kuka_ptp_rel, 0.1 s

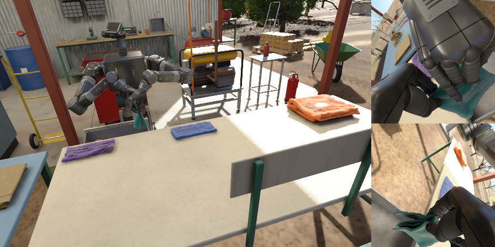R joints 65 23 -53 124 64 -84 -11, 387 22 944, 31 1 -95, 1 100 2, 5, tips 12 30 124, 21 49 125, 3 51 127, -12 48 122, -27 88 110. L joints 84 33 -71 99 94 -67 -30, 479 22 945, 14 -2 -99, 1 100 -2, 4, tips 16 -31 125, 22 -51 126, 4 -51 127, -12 -47 121, -28 -87 110. Torso joints 239. Base. Camera 1762 17 1516, -85 20 -48, 26 96 -6

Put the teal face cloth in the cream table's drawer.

R: PTP_REL {A1 -1.52, A2 0.43, A3 -1.03, A4 1.53, A5 -1.79, A6 0.47, A7 0.73}
R: GRIP(0.0)
L: PTP_REL {A1 -1.09, A2 0.86, A3 -0.44, A4 2.29, A5 -1.36, A6 0.92, A7 1.29}
L: GRIP(0.0)
